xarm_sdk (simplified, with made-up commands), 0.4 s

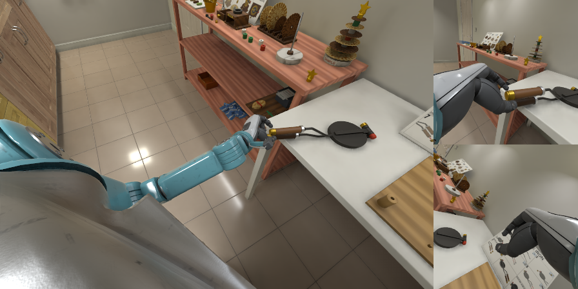R 624 -241 290, 49 11 -87, 84 19 50, 12, tips 15 28 124, 15 67 126, 6 44 74. L 571 150 68, 66 -49 -57, -70 -69 -22, 19, tips 15 -23 124, 15 -71 126, 6 -43 73. Base. Head 38 52. Camera 140 46 521, 48 38 -79, 62 -79 0
right.set_servo_cartesian([624.2, -240.5, 289.8, 150.0, 0.0, 103.0])
right.set_gripper_position(108)
right.move_thumb(14.9, 28.1, 124.1)
right.move_index(15.0, 67.1, 126.0)
right.move_middle(6.1, 43.5, 74.1)
left.set_servo_cartesian([570.5, 149.7, 68.0, -159.2, -52.4, -62.1])
left.set_gripper_position(168)
left.move_thumb(15.1, -23.1, 124.3)
left.move_index(15.1, -70.9, 125.6)
left.move_middle(6.3, -43.2, 73.1)
base.move(0.0, 0.0, 0.0)
head.move(38.0, 52.4)

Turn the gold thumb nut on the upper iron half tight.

right.set_servo_cartesian([624.0, -240.7, 290.0, 150.0, 0.0, 103.0])
right.set_gripper_position(109)
right.move_thumb(14.9, 28.0, 124.8)
right.move_index(15.6, 66.8, 126.0)
right.move_middle(6.0, 43.9, 74.0)
left.set_servo_cartesian([571.9, 150.5, 67.8, -175.0, -54.5, -48.9])
left.set_gripper_position(165)
left.move_thumb(15.0, -23.4, 124.3)
left.move_index(15.0, -70.4, 125.6)
left.move_middle(6.4, -43.4, 74.6)
base.move(0.1, -0.2, 0.0)
head.move(38.1, 52.4)
